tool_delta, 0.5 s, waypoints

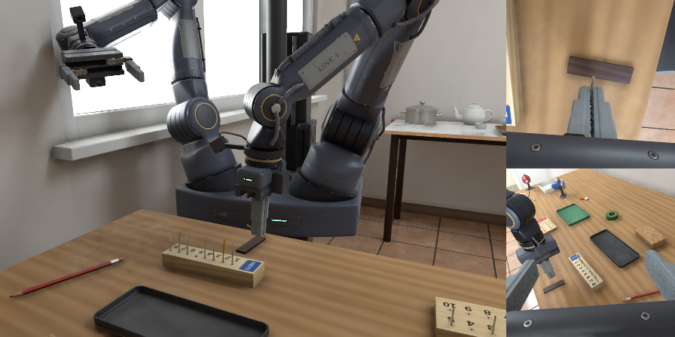R -273 17 772, 57 32 -76, -82 9 -57, 110. L 8 281 675, -7 100 3, 44 0 90, 1. Camera 1124, 0 24 97, 100 1 0

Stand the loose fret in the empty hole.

R500500500500500500500 L517473466513556464499
